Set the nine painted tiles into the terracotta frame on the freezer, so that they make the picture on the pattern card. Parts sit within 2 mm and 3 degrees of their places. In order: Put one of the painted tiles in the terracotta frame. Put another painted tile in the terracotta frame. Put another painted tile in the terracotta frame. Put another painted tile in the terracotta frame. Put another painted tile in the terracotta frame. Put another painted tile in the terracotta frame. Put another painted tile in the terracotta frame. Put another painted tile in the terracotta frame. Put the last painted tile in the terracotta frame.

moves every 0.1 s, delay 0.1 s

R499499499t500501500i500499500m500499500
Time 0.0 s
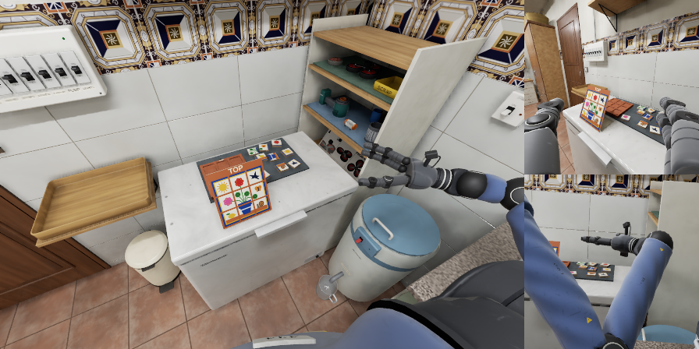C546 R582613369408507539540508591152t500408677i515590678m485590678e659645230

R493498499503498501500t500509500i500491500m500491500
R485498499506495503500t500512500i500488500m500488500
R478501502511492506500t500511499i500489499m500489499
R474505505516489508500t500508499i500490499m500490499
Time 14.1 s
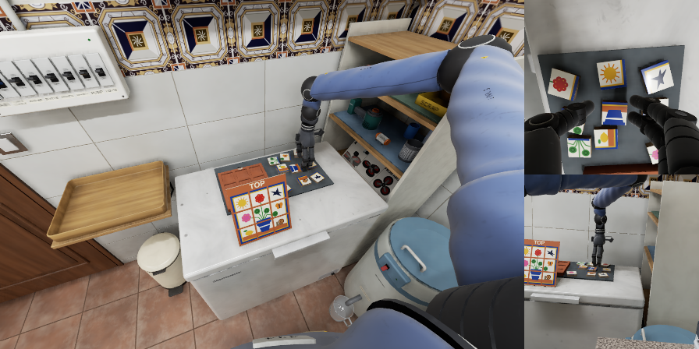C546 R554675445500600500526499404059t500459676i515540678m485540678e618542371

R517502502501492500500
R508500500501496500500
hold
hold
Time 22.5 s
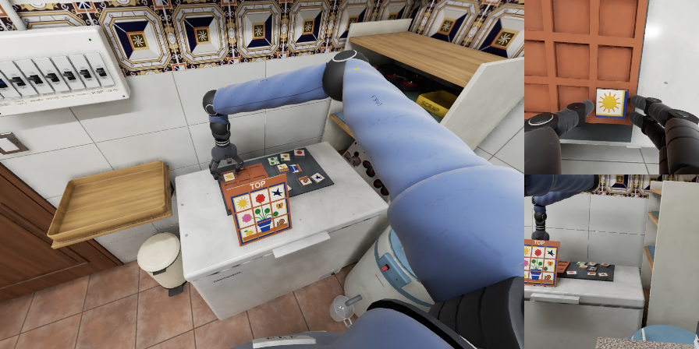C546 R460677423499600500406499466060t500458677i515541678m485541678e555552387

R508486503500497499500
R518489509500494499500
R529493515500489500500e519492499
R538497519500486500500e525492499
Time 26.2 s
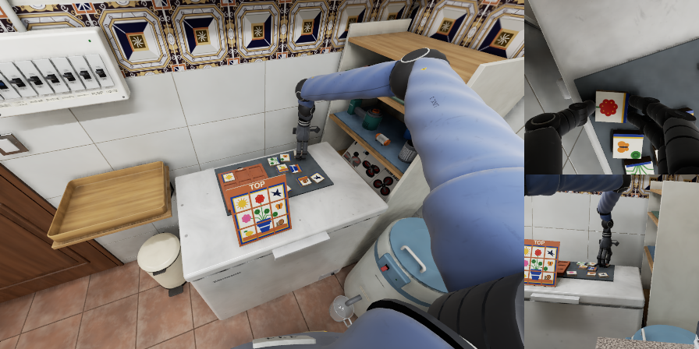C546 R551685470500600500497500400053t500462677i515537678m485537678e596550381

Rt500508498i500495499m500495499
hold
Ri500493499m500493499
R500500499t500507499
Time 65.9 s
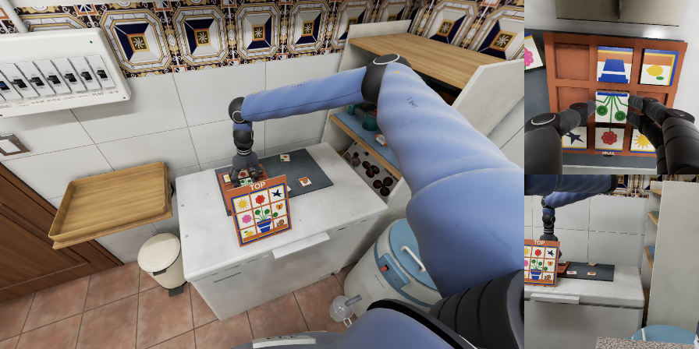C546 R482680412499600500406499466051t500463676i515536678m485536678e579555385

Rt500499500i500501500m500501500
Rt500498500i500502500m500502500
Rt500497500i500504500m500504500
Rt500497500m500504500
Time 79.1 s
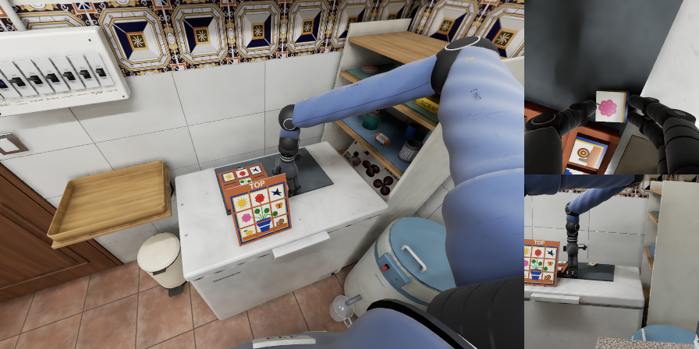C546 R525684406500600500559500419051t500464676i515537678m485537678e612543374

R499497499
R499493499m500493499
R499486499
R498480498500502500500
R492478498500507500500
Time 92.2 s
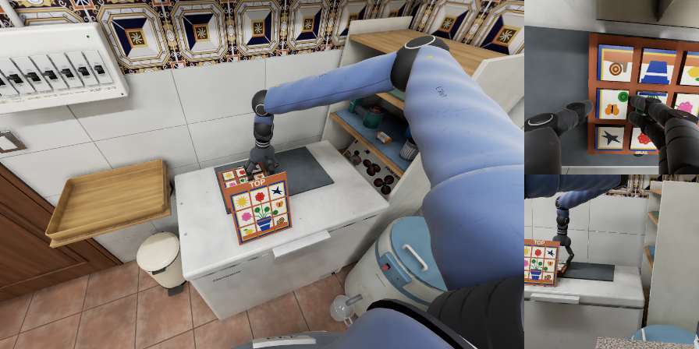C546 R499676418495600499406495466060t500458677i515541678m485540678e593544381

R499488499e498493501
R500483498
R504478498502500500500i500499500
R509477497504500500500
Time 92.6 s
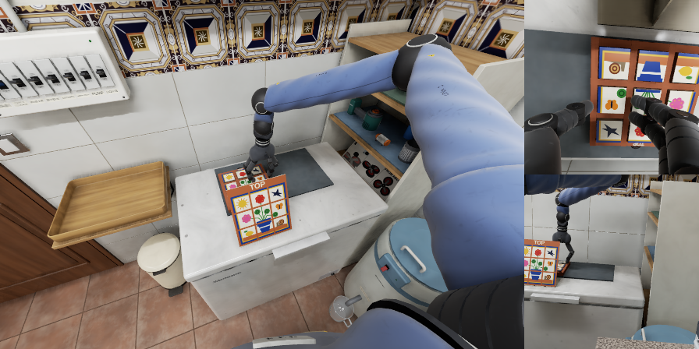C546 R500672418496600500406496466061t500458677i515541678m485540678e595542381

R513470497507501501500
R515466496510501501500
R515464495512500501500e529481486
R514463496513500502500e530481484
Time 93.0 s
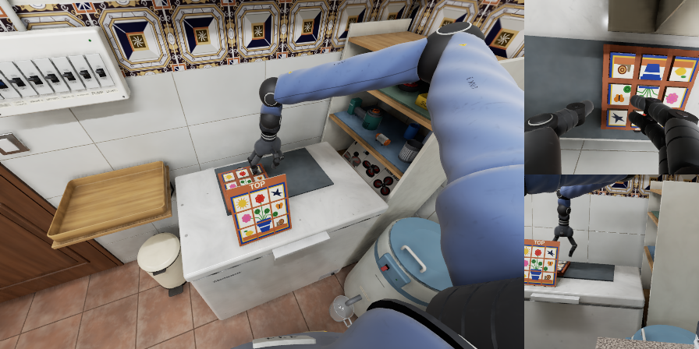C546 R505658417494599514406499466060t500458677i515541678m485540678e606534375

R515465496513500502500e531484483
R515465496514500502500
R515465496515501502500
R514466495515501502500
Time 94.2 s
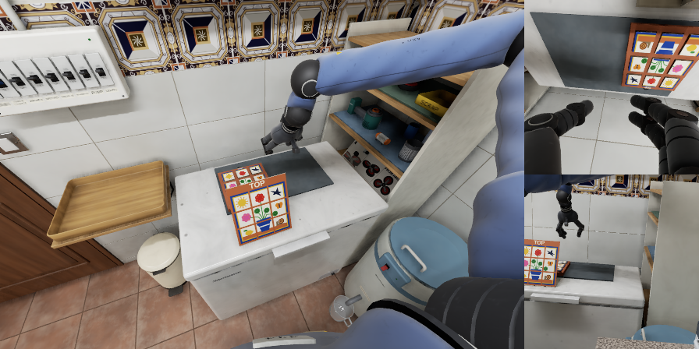C546 R518631416488584553405506468060t500458677i515541678m485540678e629524361

hold
hold
R499499499
hold
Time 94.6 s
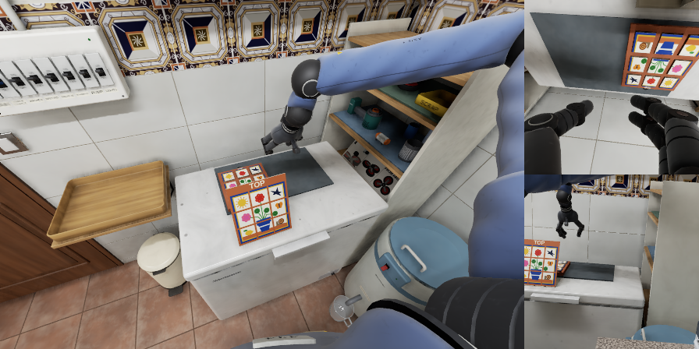C546 R518631416488584553405506468060t500458677i515541678m485540678e629524361

hold
hold
hold
hold
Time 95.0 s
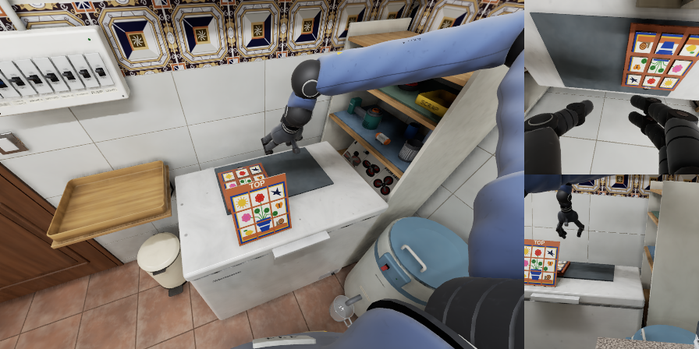C546 R518631416488584553405506468060t500458677i515541678m485540678e629524361

hold
hold
hold
hold
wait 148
done
